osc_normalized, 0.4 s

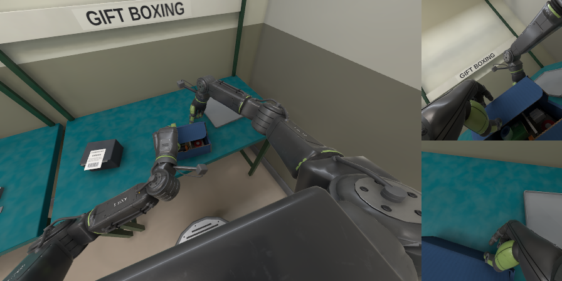R 604 -106 52, -42 45 -79, 84 -13 -53, 7, tips 16 32 124, 15 64 125, 7 43 74, -10 41 66, -22 40 59. L 451 -17 166, 69 -16 -70, -69 14 -71, 26, tips 15 -18 124, 15 -76 125, 6 -44 74, -10 -41 66, -21 -39 60. Base. Head -20 53. Camera 92 -26 585, 56 -21 -81, -35 -94 0

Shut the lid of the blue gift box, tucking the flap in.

[0.000, -0.036, -0.008, -0.016, -0.003, -0.066, 0.74, -0.004, -0.016, 0.001, 0.000, 0.000, 0.000, 0.000, 0.000, 0.000, 0.000, 0.000, 0.000, 0.000, 0.000, 0.000, 0.041, -0.001, -0.026, 0.000, 0.005, -0.013, 0.43, -0.006, 0.002, 0.000, 0.000, 0.000, 0.000, 0.000, 0.000, 0.000, 0.000, 0.000, 0.000, 0.000, 0.000, 0.000, 0.000, 0.000, 0.000, 0.000, 0.000]
